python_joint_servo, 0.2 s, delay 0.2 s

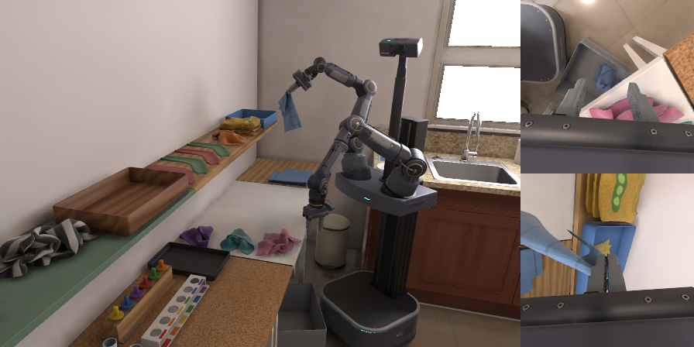R joints 1 -31 -7 90 -46 71 100, 272 -511 1400, 53 -52 -67, 63 -29 72, 3. L joints -39 73 -50 83 39 47 -104, 535 99 872, 0 0 -100, 100 0 0, 55. Torso joints 592. Base. Camera 1540 1276 1670, -49 -81 -33, -86 52 1
right.servo_j([0.014, -0.541, -0.124, 1.578, -0.801, 1.240, 1.750])
right.gripper.move(0.003)
left.servo_j([-0.681, 1.269, -0.868, 1.449, 0.678, 0.825, -1.807])
left.gripper.move(0.055)
torso.move(0.592)
base.move(0.000, 0.000, 0.000)

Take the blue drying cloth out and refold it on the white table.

right.servo_j([-0.012, -0.481, -0.020, 1.679, -0.774, 1.375, 1.748])
right.gripper.move(0.006)
left.servo_j([-0.680, 1.269, -0.867, 1.450, 0.679, 0.824, -1.807])
base.move(0.000, 0.000, 0.001)
